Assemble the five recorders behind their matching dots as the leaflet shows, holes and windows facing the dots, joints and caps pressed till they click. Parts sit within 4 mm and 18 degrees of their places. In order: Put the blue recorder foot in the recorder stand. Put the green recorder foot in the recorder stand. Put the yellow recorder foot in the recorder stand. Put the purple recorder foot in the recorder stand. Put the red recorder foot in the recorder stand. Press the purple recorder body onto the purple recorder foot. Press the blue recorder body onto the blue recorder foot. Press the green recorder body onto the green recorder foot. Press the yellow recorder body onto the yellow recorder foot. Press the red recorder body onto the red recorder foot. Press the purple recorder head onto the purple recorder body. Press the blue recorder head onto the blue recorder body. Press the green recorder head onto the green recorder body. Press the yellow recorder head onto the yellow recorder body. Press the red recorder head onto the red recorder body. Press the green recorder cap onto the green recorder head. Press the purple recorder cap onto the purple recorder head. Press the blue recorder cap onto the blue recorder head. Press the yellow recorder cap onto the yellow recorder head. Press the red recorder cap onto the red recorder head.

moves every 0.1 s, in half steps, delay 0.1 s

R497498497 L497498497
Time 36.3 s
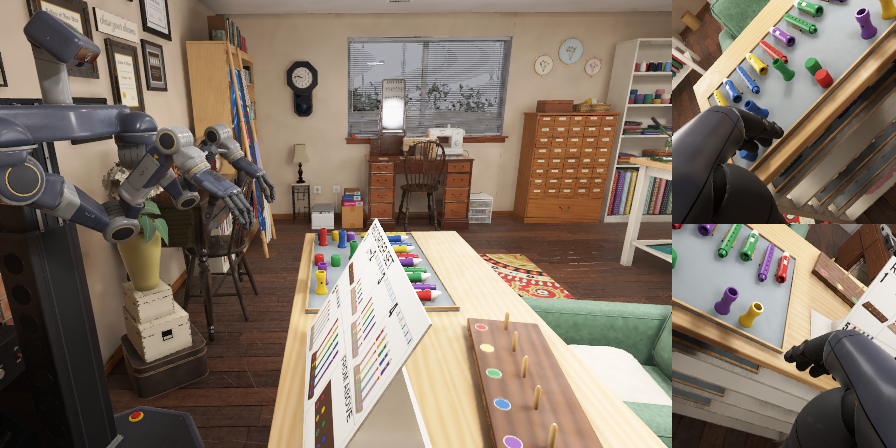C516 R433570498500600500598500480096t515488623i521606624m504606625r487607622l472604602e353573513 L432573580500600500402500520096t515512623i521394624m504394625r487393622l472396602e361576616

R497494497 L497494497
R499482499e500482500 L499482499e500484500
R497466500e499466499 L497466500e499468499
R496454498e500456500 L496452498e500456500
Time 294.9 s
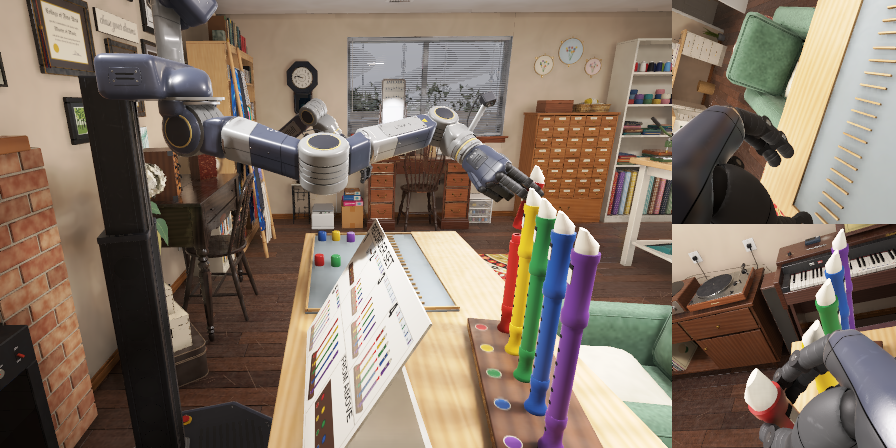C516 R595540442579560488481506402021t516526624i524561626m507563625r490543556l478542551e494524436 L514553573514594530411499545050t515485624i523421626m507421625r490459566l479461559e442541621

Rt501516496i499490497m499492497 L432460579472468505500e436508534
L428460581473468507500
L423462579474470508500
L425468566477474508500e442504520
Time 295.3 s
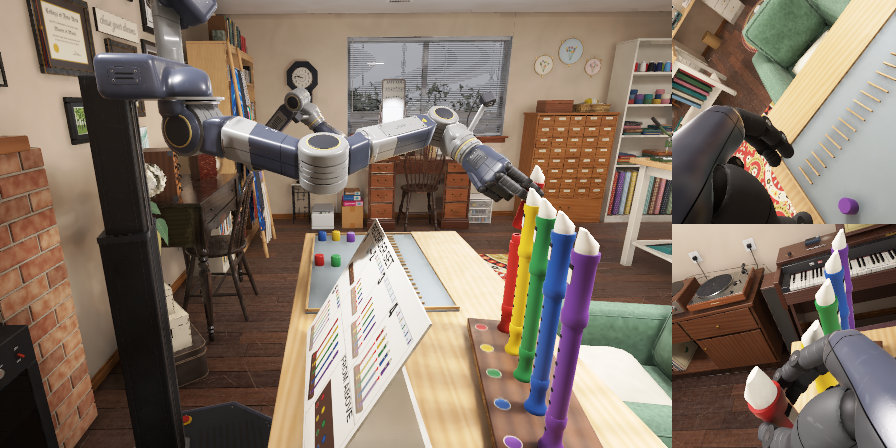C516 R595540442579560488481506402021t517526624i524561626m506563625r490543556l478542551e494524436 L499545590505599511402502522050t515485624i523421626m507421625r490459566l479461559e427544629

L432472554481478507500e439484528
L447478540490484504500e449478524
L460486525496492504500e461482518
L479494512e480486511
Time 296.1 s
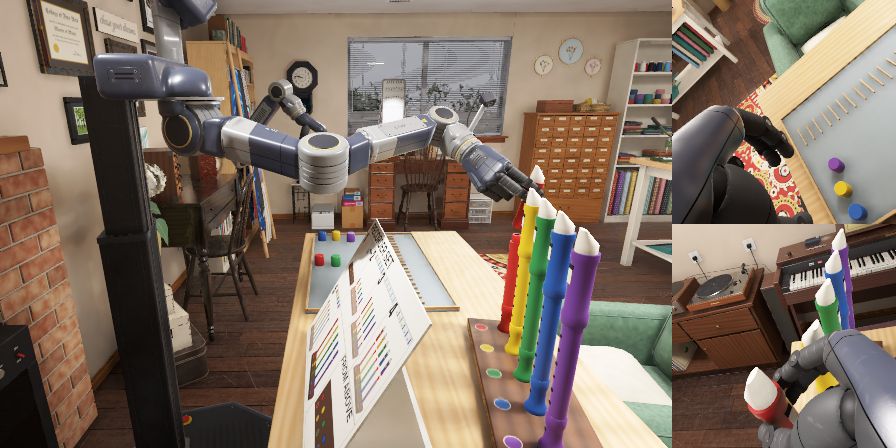C516 R595540442579560488481506402021t517525624i524561626m506563625r490543556l478542551e495524437 L484539602500600500400500507050t515485624i523421626m507421625r490459566l479461559e411541635

Rt500517495m500493497
R496498498
L497500497
R497498497
hold
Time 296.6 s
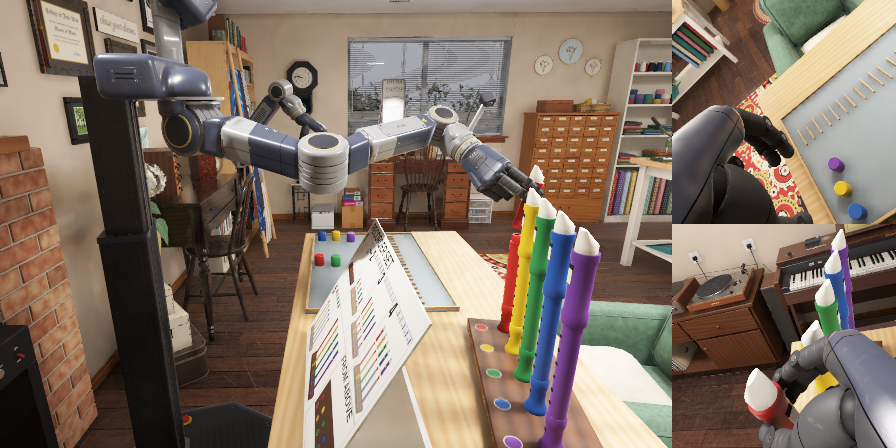C516 R595540442579560488481506402021t516525624i524561626m506563625r490543556l478542551e494524436 L484539602500600500400500507050t515485624i523421626m507421625r490459566l479461559e411541635

L499498499
hold
R499502499498500504500
R501508499496498510500
R501512499494498511500
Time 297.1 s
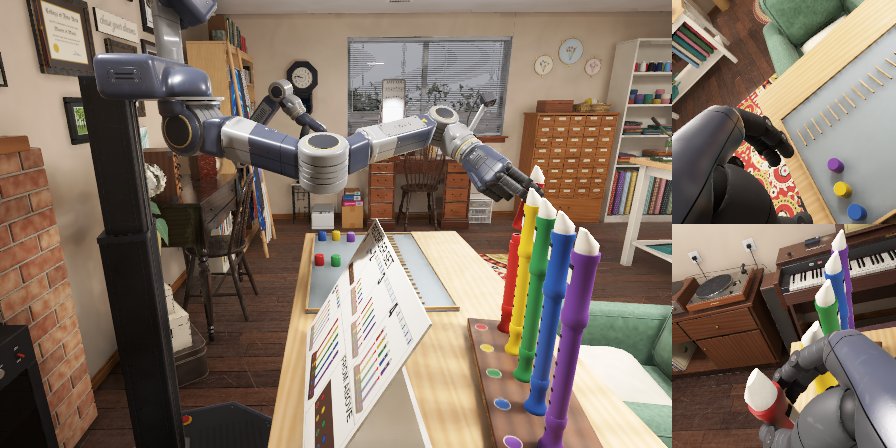C516 R595540442578561488481505402021t516525624i524561626m506563625r490543556l478542551e495524437 L484539602499600500400499507050t515485624i523421626m507421625r490459566l479461559e411541635

R500510497
R497506500
R494506500
R492504500
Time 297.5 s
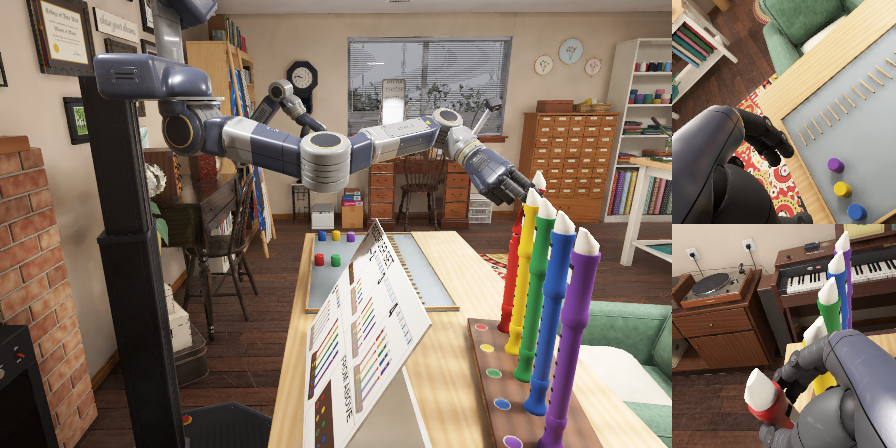C516 R596543442575564487481502402021t516525624i524561626m506563625r490543556l478542551e495524438 L484539602499600500400499507050t515485624i523421626m507421625r490459566l479461559e411541635

R492502500
R490502501500500494500
R487504501497500486500
R483504500496500479500e486518480
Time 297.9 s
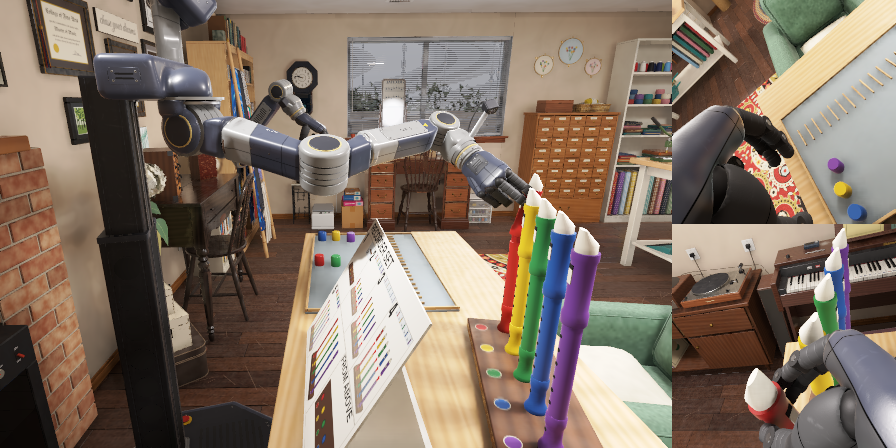C516 R595544442576563487482502402021t516525624i524561626m506563625r490543556l478542551e495525437 L484539602499600500400500507050t515485624i523421626m507421625r490459566l479461559e411541635

R480508502495500474500e483524480
R483508502496500479500e486522486
R490506501499500490500t501518495i498490497
Rt501521494i497489496m499491497
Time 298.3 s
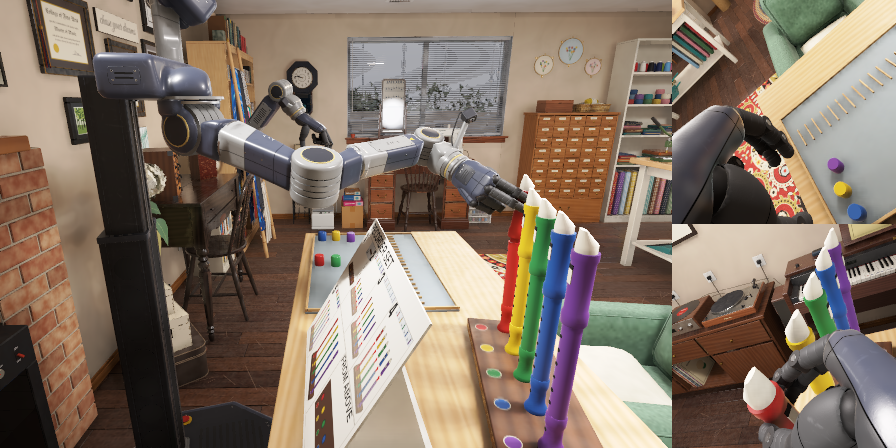C516 R592544442586549485482502402021t516525624i524561626m507563625r490543556l478542551e491530432 L484539602500600500400500507050t515485624i523421626m507421625r490459566l479461559e411541635

R500502500500500500500t501523493i497488496m499490496
Rt501524493i498487496
R499502499
R496506498499500499500t501530489i497484494m500487494
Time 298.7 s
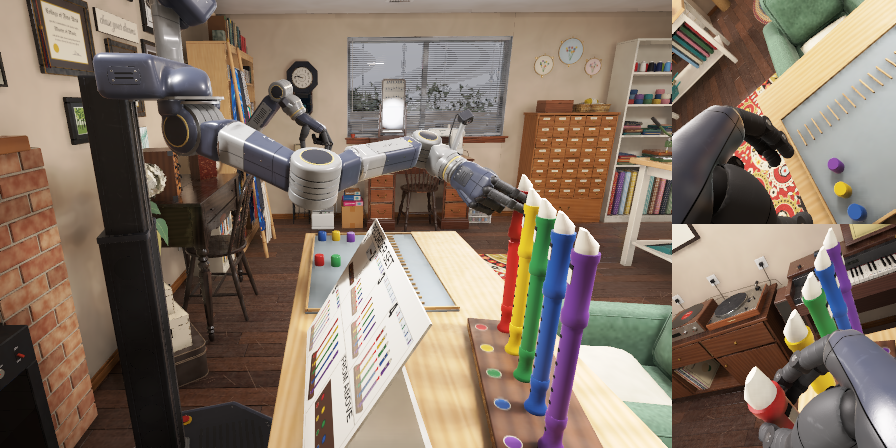C516 R592544443587548485482502402021t516526624i524561626m506563625r490543556l478542551e491530432 L484539602499600500400500507050t515485624i523421626m507421625r490459566l479461559e411541635

R493512498499500493500t501531488i497483493m500486494
R493518498
R497520500500500497500
R500520500
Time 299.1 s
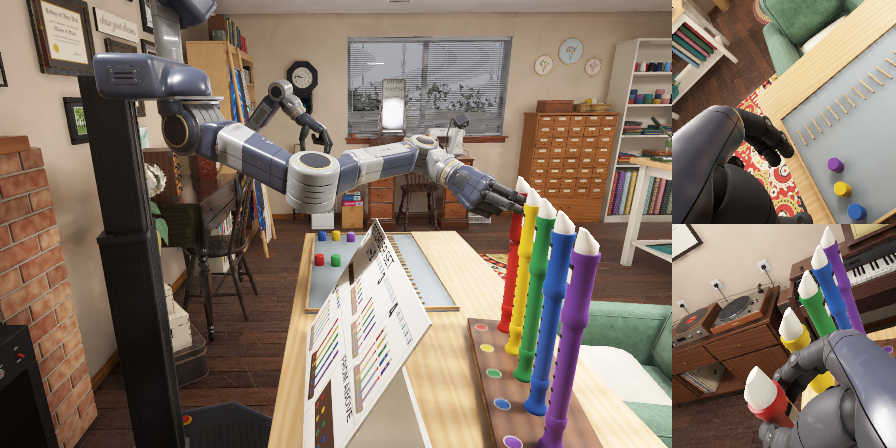C516 R591546443588544484482501402020t517526624i525560626m507563625r490543556l478542551e490532432 L484539602500600500400500507050t515485624i523421626m507421625r490459566l479461559e411541635

R500524500
R501526499
R503526500
R503522500e501512510
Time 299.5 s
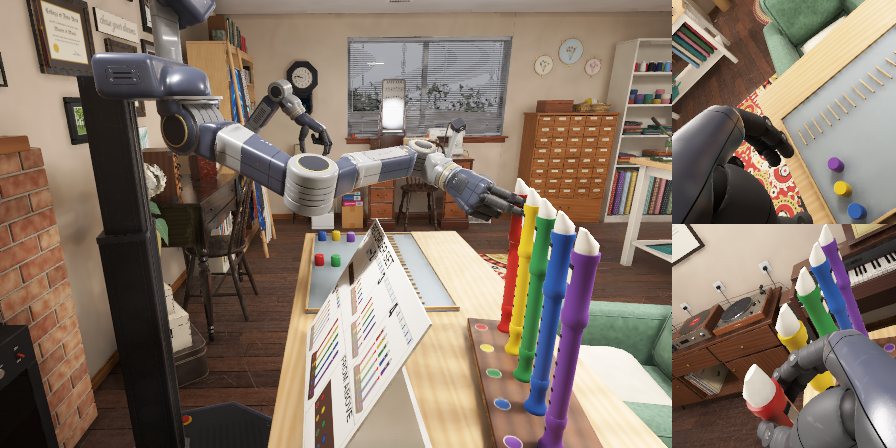C516 R591547443589542484482501402020t518527624i525561626m508563625r490543556l478542551e489533432 L483539602500600500400500507050t515485624i523421626m507421625r490459566l479461559e411541635

Re498520510
R500516497
R499508496
R499502496
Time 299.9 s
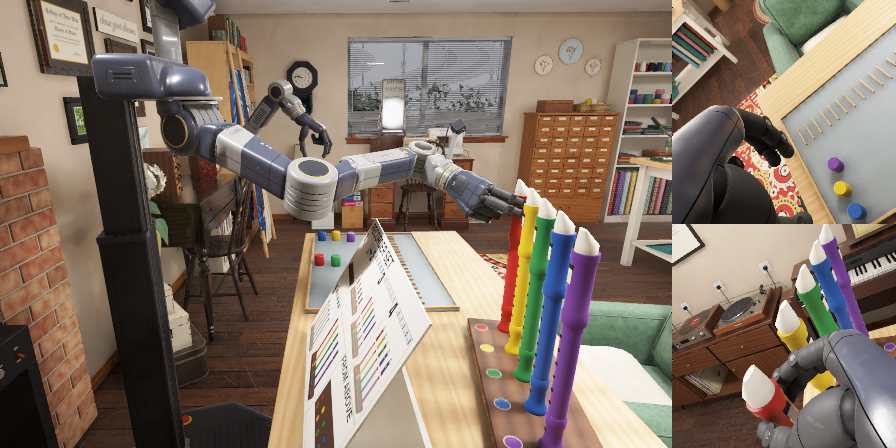C516 R591547443589542484482501402020t518527624i526561626m508563625r490543556l478542551e489535433 L483539602500600500400500507050t515485624i523421626m507421625r490459566l479461559e411541635

R499498496
R499492496
R497490497
R496488498
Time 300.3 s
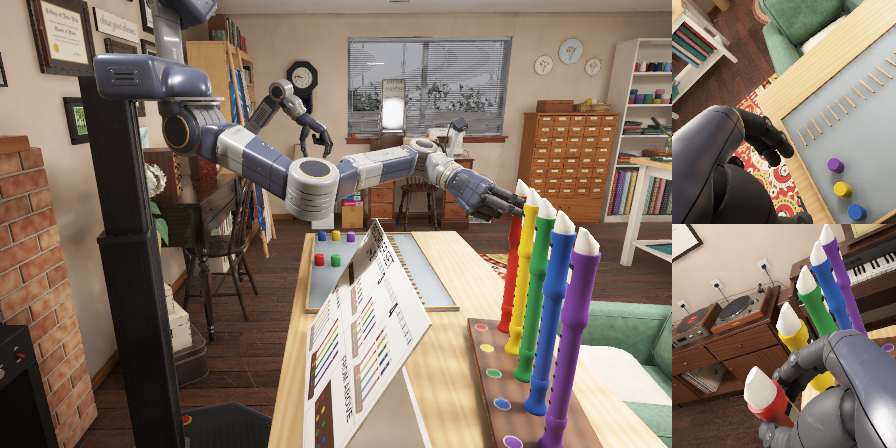C516 R591547443588544484482501402020t517527624i525560626m507563625r490543556l478542551e489535432 L484539602499600500400499507050t515485624i523421626m507421625r490459566l479461559e411541635

hold
R497496500
hold
hold
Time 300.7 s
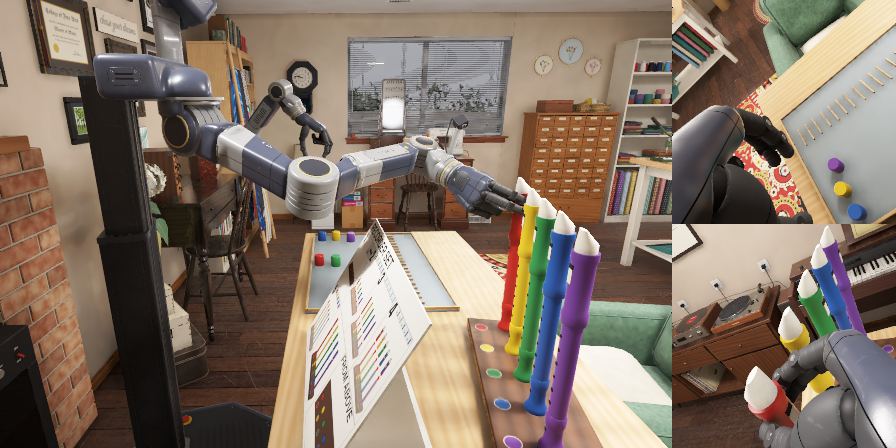C516 R591546443588544485482502402020t516527624i525560626m507563625r490543556l478542551e489534432 L484539602500600500400500507050t515485624i523421626m507421625r490459566l479461559e411541635

hold
R497504500t500524493i497487496m499489496
R497508500t500508498i499496499m499496499
Rt500499500i500501500m500501500
R496500498t500498500i500502500m500502500
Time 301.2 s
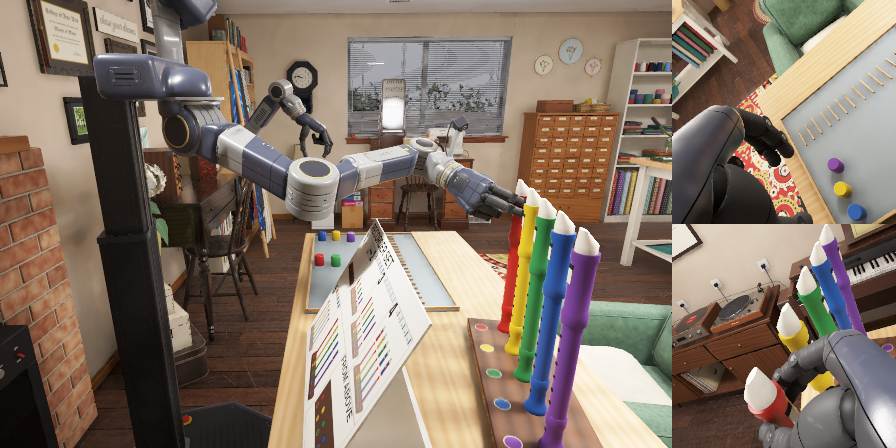C516 R591547443589544484482502402022t516525624i525561626m507563626r490543556l478542551e489535432 L484539602499600500400500507050t515485624i523421626m507421625r490459566l479461559e411541635

R494498500t500498500i500503500m500503500
R492494500t500497500i500504500m500504500
R480480502t499490499i500514499m500511499r500498504l501499504
R465464501t499489500i499516499m500514499r500499504l500499503
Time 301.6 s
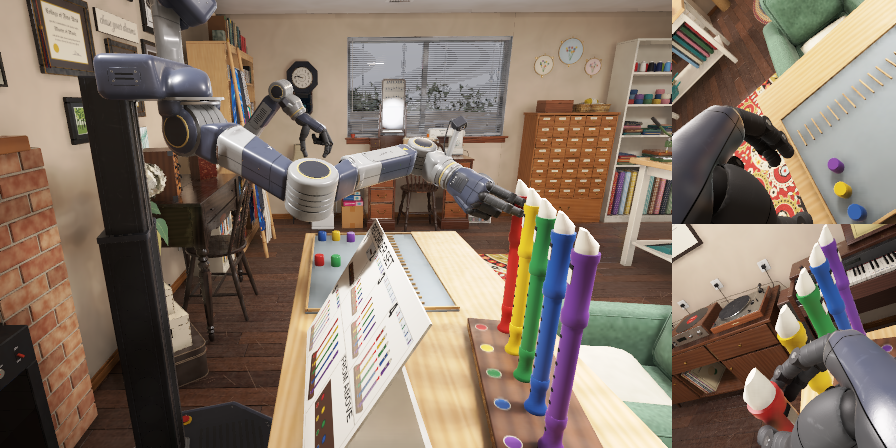C516 R590546443588544485482502402030t516522624i525566626m507568626r490543556l478542551e489535432 L484539602499600500400499507050t515485624i523421626m507421625r490459566l479461559e411541635

R453456492509494497500t499493500m499510500r500498507l501498506
R450458476517486495500l500500503e459504443
R456478462526478492500r500499505l500500503
R468504464533472488500r500500502l500500502
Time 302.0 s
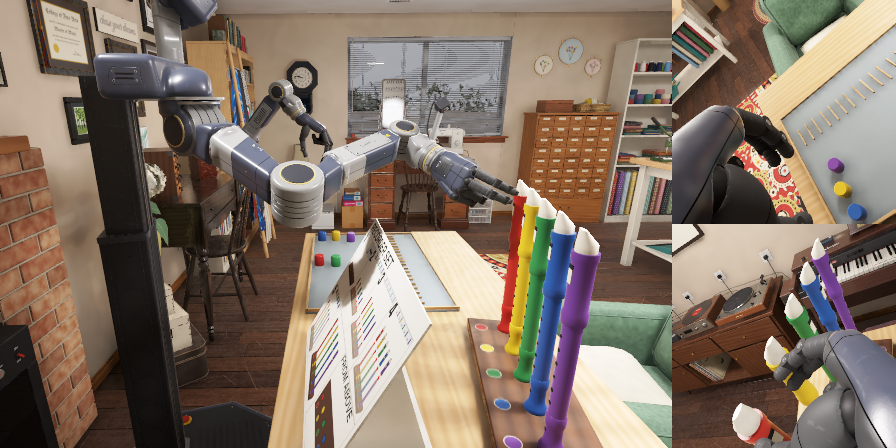C516 R580537440590542495489510401052t515513624i524580625m506580625r490540564l478540557e483535424 L484539602499600500400499507050t515485624i523421626m507421625r490459566l479461559e411541635

R483530497533466485500r500500502
R495550535529464484500e438558485
R497560561522460485500l501500501e445556497
R496560573514458486500e450550503
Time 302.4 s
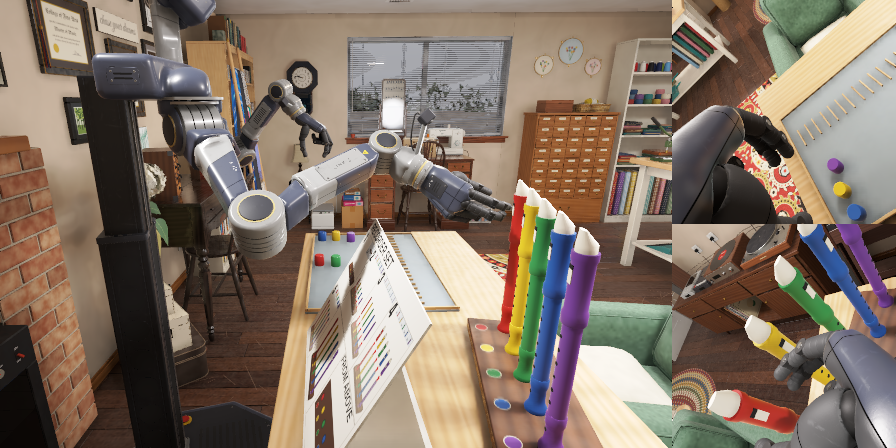C516 R578545444592530527517533407052t515513624i524581625m506580625r490540566l478540559e468546415 L484539601500600500400500507050t515485624i523421626m507421625r490459566l479461559e411541635

R490560579504458493500l501499501e465536504
R484560582492460500500e482516501
R483554580480464508500e503494497
R483546575471466514500e523474495
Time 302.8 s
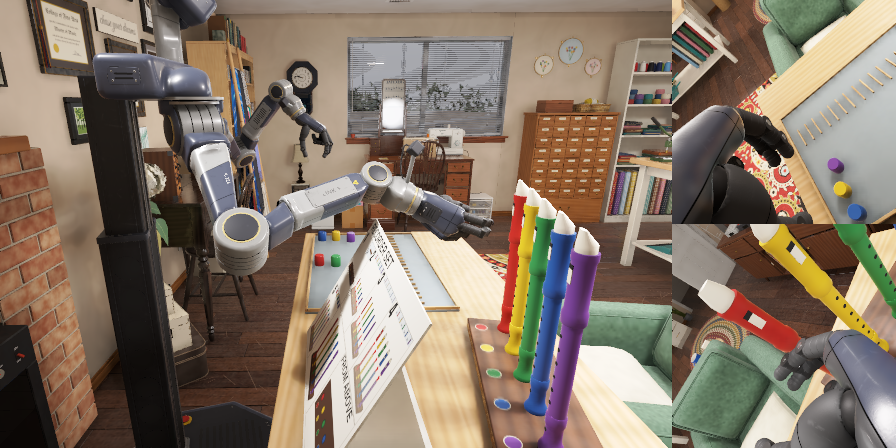C516 R575558462580528554545532417052t515513624i524581625m506580625r490540566l479539560e460554416 L484539602500600500400500507050t515485624i523421626m507421625r490459566l479461559e411541635

R483540569466472519500e540460495
R482532562463478525500e554450501
R482526556461480526500e562446510
R482522553461482526500e565446521
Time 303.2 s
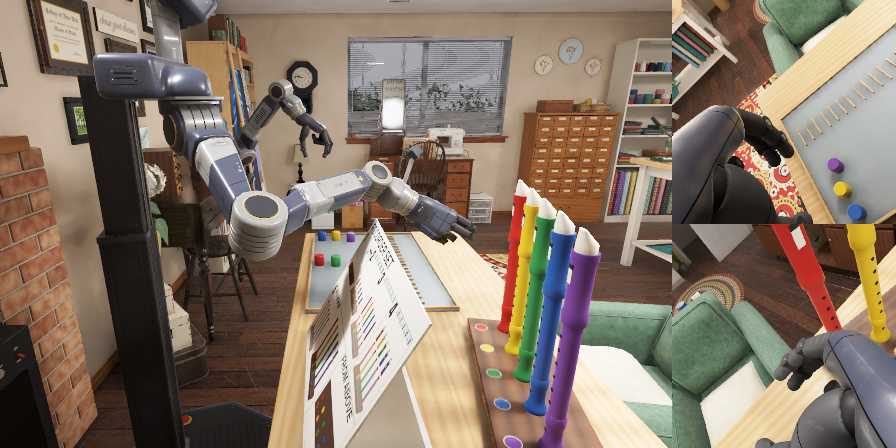C516 R571568477562554557558519421052t515513624i524581625m506580625r490540566l479539560e467547415 L484539602499600500400500507050t515485624i523421626m507421625r490459566l479461559e411541635

R482520551461486529500e567446533
R482520548461486529500e570448547
R483518546461488529500e565452554
R482518545463488530500e562458565
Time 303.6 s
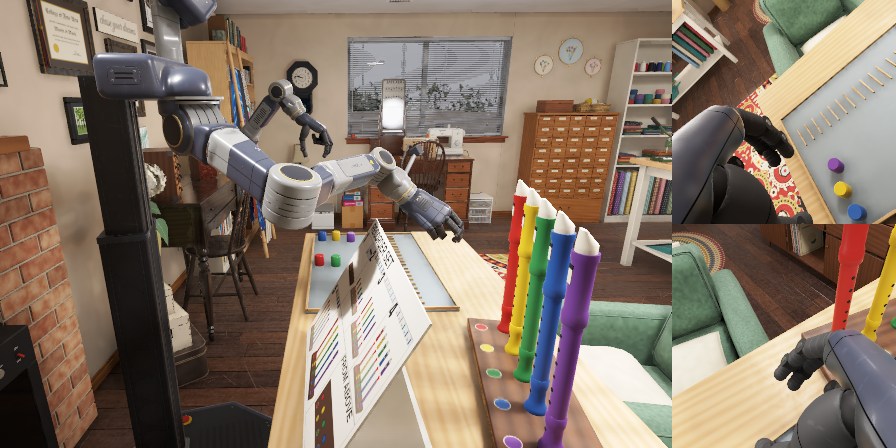C516 R567574488541580543564509423052t515513624i524581625m506580625r490540566l479539560e481535421 L484539602500600500400500507050t515485624i523421626m507421625r490459566l479461559e411541635

R481516543461490532500e558460572
R481516543461490532500e553464582
R478518546463490530500e545470587
R473522550464490529500
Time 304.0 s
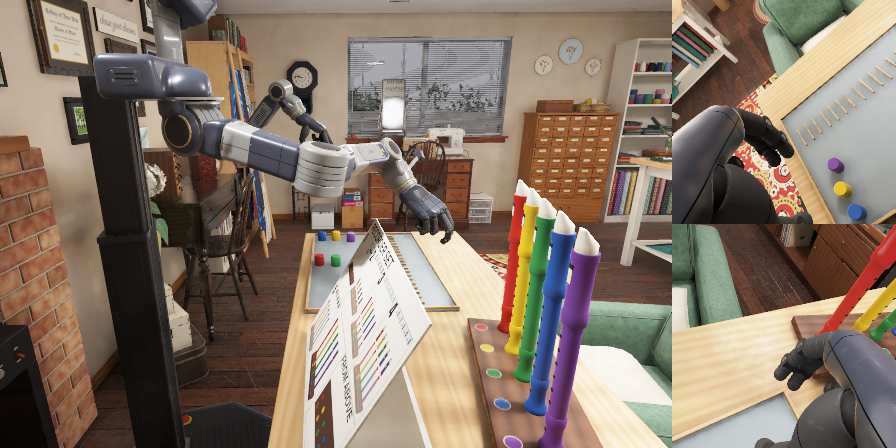C516 R563579497517597520568503427052t515513624i524581625m506580625r490540566l479539560e494527436 L484539602499600500400499507050t515485624i523421626m507421625r490459566l479461559e411541635

R462528561470492523500
R448534572477496516500
R433538578489498508500e508516581
R425538580e500520564
